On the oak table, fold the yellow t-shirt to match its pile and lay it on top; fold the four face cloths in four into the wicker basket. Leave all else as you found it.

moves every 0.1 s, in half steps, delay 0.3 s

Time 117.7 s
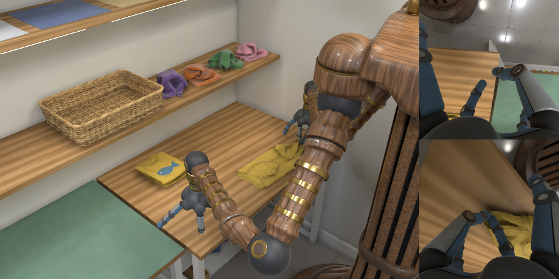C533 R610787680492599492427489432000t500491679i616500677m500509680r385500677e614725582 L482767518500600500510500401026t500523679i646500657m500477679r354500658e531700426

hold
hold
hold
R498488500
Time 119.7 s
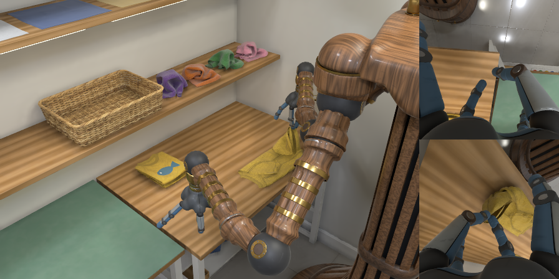C533 R596760676490599491428486432000t500491679i616500677m500509680r385500677e595711582 L482767518500600500510500401026t500523679i646500657m500477679r354500658e531700426

hold
hold
hold
R502494498500508500500e486486498
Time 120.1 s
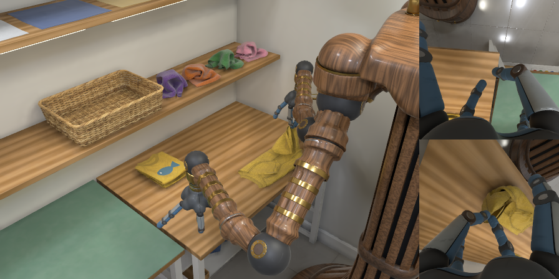C533 R595759676490599491428486432000t500491679i616500677m500509680r385500677e592708581 L482767518500600500510500401026t500523679i646500657m500477679r354500658e531700426

R500492498500514502500e472474494
R500488496500518502500e462462492
R500488496502520500500e456452492
R500486496502522500500e454446490
R500486494500524500500e466458490
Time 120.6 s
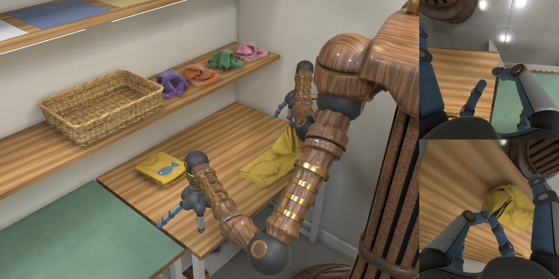C533 R595758676489599491424486436000t500491679i616500677m500509680r385500677e589706581 L482767518500600500510500401026t500523679i646500657m500477679r354500658e531700426

R500484494500526502500e478472488
R500484494502526502500e482476486
R500482494502528502500
R498482494502530500500
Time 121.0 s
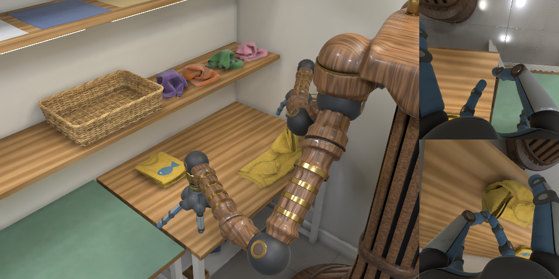C533 R594756675487599494415486450000t500491679i616500677m501509680r385500677e580696579 L482767518500600500510500401026t500523679i646500657m500477679r354500658e531700426

R498482494502532500500
R500482494502532502500
R500480494502532502500e480468484
R498480492502532502500e480466482
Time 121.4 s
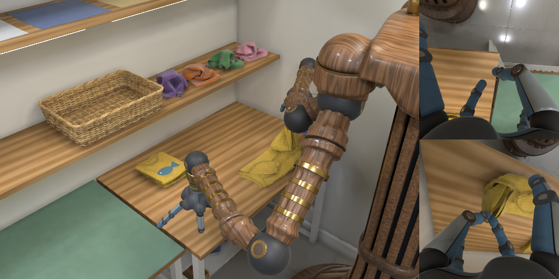C533 R593752674485599499406485470000t500491679i616500677m501509680r385500677e577690575 L482767518500600500510500401026t500523679i646500657m500477679r354500658e531700426

R498482492502530502500e484470480
R498482494502530502500
R498482494500530502500
R500482494500528502500
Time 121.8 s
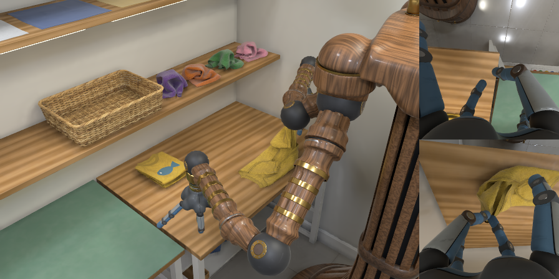C533 R593748672483599504402484494000t500491679i616500677m501509680r385500677e572684571 L482767518500600500510500401026t500523679i646500657m500477679r354500658e531701426

R500484494502526500500
R500486494502524500500
R500488494502522502500e490474484
R500488496502520502500
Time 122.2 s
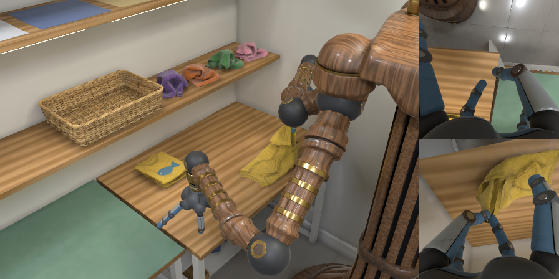C533 R592744671483598509403482516000t500491679i616500677m501509680r385500677e570678567 L482767518500600500510500401026t500523679i646500657m500477679r354500658e531700426

R500488498500518502500
R502490498500516500500
hold
hold
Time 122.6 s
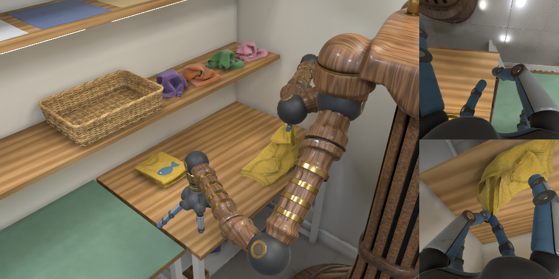C533 R591742670484598513407481532000t500491679i616500677m501509680r385500677e568673563 L482767518500600500510500401026t500523679i646500657m500477679r354500658e531700426

R502498500
hold
hold
hold
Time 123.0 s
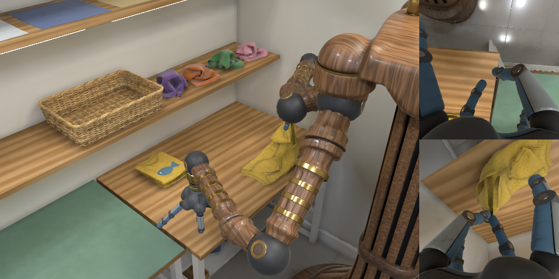C533 R591740670486598514410481539000t500491679i616500677m501509680r385500677e567672562 L482767518500600500510500401026t500523679i646500657m500477679r354500658e531700426

hold
R502500500500502502500
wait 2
R504498500 L504498500
L506500500
L510502502500498500500
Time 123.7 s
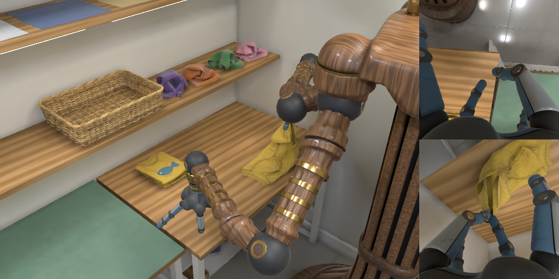C533 R591740670485598514410481540000t500491679i616500677m502509680r385500677e567671562 L482767518500600500510500401026t500523679i646500657m500477679r354500658e531700426

L512504502
L516506502502498500500
L518508504502496498500
L522508506502496498500
L526510508504496498500
